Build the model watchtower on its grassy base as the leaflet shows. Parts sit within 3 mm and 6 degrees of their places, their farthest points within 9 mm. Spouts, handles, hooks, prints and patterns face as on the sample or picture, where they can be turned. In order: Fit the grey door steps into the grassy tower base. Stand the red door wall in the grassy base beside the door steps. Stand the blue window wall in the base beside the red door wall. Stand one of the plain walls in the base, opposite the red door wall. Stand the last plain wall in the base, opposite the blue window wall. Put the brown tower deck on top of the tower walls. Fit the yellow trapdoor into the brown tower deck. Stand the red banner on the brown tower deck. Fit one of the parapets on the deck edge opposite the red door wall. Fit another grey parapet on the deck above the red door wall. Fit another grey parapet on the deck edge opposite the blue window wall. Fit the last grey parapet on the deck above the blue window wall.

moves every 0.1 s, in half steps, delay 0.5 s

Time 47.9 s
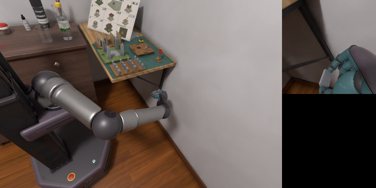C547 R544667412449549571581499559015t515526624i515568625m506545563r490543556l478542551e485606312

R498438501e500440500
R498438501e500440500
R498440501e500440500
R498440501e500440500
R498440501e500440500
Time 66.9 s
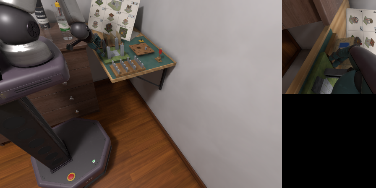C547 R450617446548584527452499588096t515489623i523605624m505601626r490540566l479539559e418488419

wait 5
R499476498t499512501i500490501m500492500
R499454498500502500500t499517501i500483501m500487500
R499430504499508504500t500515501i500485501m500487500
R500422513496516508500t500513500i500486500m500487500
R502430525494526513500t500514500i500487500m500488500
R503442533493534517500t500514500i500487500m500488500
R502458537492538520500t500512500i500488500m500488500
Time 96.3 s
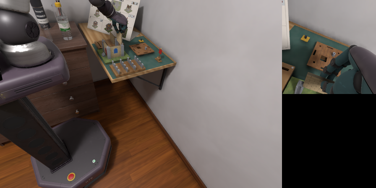C547 R480592461493596528591495540002t515536624i524553626m507554625r490542558l478541552e419474399

hold
hold
hold
hold
R499498498t501505499i499497499
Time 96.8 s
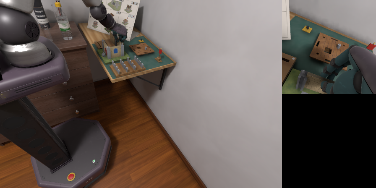C547 R480606461493596528591495540002t515536624i524553626m507554625r490542558l478541552e423482411

Rt500502500i500499500m500499500
R499496498t500499500i500501500m500501500
R499492498t500497500i500503500m500503500
R498474501t500495500i501508501m500505500
R494452508t500490500i500514500m500510500r500500502l500498502
R483440531500498500500t500495500i500511499l501498503
R469442557499494503500i499505499r500499506l501498503
R453464586497492503500l500500505
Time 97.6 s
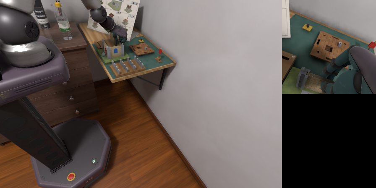C547 R480606461493596528591495540005t515534624i524554626m507556625r490542558l478541552e423482411

R443486606495490504500r500499505l500500504
R438510616495490504500r500500502
R439524613495490504500r500500502
R448532596497492503500
R460534570498494501500
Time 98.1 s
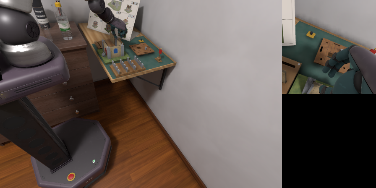C547 R477597467492596527591496542023t515528624i524566626m507565625r490541562l479539556e419478406

R476524542500496500500l500500501
R489512516500498500500
R495502504
hold
hold
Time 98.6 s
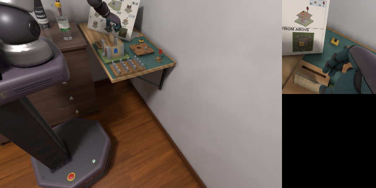C547 R464601491488597523588500548022t515528624i524566626m507565625r490540566l478539559e410486418

hold
hold
hold
hold
hold
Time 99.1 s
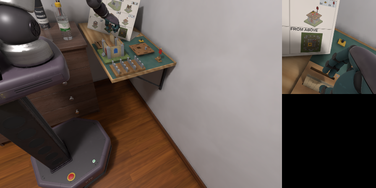C547 R463603493487597522587500549022t515528624i524566626m507565625r490540566l478539560e409488420

hold
R501510497t500505500i500493500m499494500
R501520497
R501528497t500505500i500493500m500494500
R499528498t500505500i500493500m500494500
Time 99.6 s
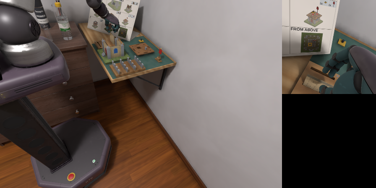C547 R463603493487597522587500549022t515528624i524566626m507565625r490540566l478539560e409488420

R499522496t500505500i500493500m500495500
R499514498t500505500i500493499m500494500
Ri500496499m500494500
Rt500504499i499496499m500498499r500500499l501500499
Rt501509497i499496498m500499498r500500497l501500497
hold
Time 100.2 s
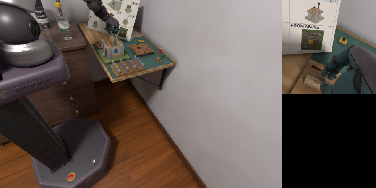C547 R463608493487597522587500549007t515535625i524556626m506557626r490540566l478539560e409491423

Rt501511497i499494498m500496498r500500497l501500497
Rt501509497i498493498r500500497l501500497
R501490496
R501472496r500500497l500500498
R500450494500494500500
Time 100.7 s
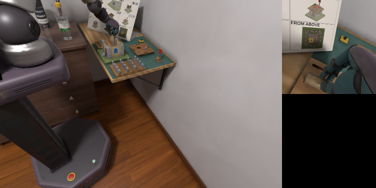C547 R463609493487597523587500549002t515536625i524553626m506554625r490540564l479539558e410492423

R500432487500484500500
R502428480500470500500r500501498l500501499
R504434473500460500500
R503444472502454499500
R503452472502452499500r500501499l500501499
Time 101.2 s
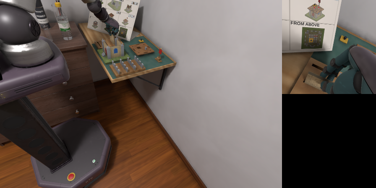C547 R463607493487597522587500549002t515536625i524552626m507553625r490540560l479539554e410489421

R501458472502452499500
R502462470502452499500
R502466470502452499500
R502468470503452501500
R503470472503450501500
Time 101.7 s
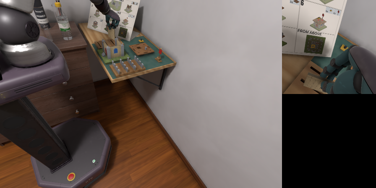C547 R463595489483597519574500568001t515536625i524552626m507554625r490541558l478540553e429479404

R503472472503450501500
R503474472504450501500
R500478470503452501500
R500480470503452501500t503510498i499495499r500501499
R503480472503452501500
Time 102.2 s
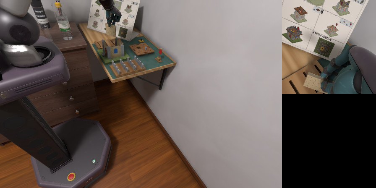C547 R463588483478597512547500589001t515536625i524552626m507554625r490542558l478541552e455480385

R502484470503450501500
R502486470503450501500
R500490470503450501500
R500492470503452501500
R499496471503452501500
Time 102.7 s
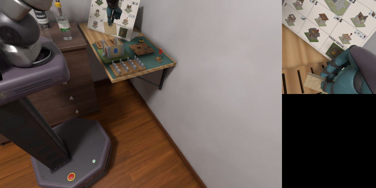C547 R464584477475597505513498599002t515536625i524553626m507554625r490542557l478541552e474491369

R500500470501452502500
R500506475501456502500
R499514479501464502500
R497516486500476500500
R499512490500486500500
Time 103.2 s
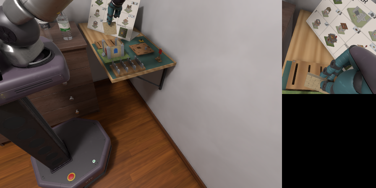C547 R464582471474597498478497598002t515536625i525552626m507554625r490543557l478541552e486505362

R498506494
hold
hold
hold
hold
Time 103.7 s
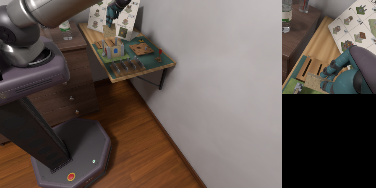C547 R464583467475596492455496589002t515536625i525552626m507554625r490543557l478541552e490513362

hold
R498498501
hold
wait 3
R499502498498504501500
R500506500493508504500
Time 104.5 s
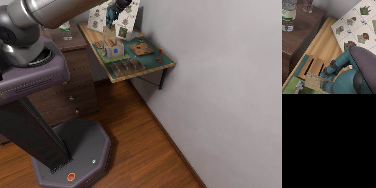C547 R464584466475596491452496588002t515536625i525552626m507554625r490543557l478541552e491514363

R500510500490512508500t502511496i498494498m499497499
R500512500
R501512497495504504500
R499512498
R499512498
R499512498
R499510498
